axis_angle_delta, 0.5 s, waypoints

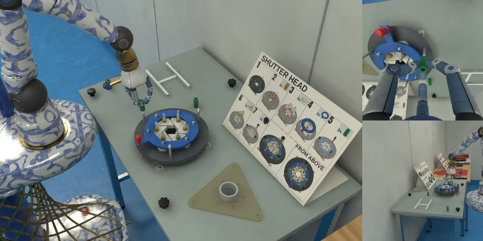R 402 -22 143, 13 -4 -99, 36 93 1, 12, tips 0 -13 146, 14 7 146, -11 6 146. Base. Camera 278 -1025 994, 18 70 -69, 96 -29 -4

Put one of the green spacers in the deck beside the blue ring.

position: 0.0 0.0 -1.0; rotation: 0.84 0.54 0.04 0.9; gripper: 0.0; thumb: 0.0 0.8 -0.3; index: -1.1 -0.7 -0.6; middle: 1.0 -0.5 -0.5
base: 0.0 0.0 0.0
